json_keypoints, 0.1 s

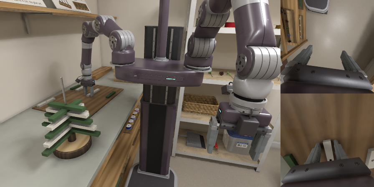R -170 -542 27, 1 0 -100, -11 -99 0, 44. L 498 245 240, 0 0 -100, 0 100 0, 94. Base. Camera 867 81 531, -90 -19 -39, -22 98 2
{"right": {"points": [-170.4, -542.3, 146.8, -166.2, -510.7, 26.7, -173.2, -574.1, 26.8]}, "left": {"points": [498.0, 244.8, 359.9, 497.9, 302.0, 240.0, 497.9, 188.0, 239.8]}, "base": [0.0, 0.0, 0.000]}

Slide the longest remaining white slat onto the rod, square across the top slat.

{"right": {"points": [-170.3, -541.9, 142.7, -166.3, -510.7, 22.6, -173.3, -574.1, 22.8]}, "left": {"points": [498.0, 245.2, 359.9, 497.9, 302.3, 239.9, 497.9, 188.3, 239.8]}, "base": [0.2, -0.1, 0.000]}
